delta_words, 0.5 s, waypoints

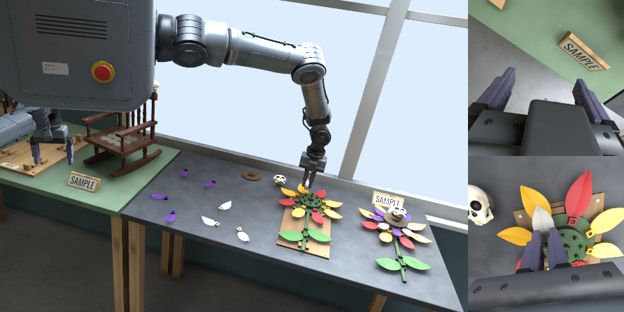R 374 664 1159, -1 100 0, 96 1 -29, 13. L -542 616 1045, 0 100 0, 98 0 17, 94. Base. Camera 739, 6 45 89, 99 -13 0

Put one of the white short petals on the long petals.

R right 25 down 8 near 12 ccw 1 close 4 L right 0 B500500500
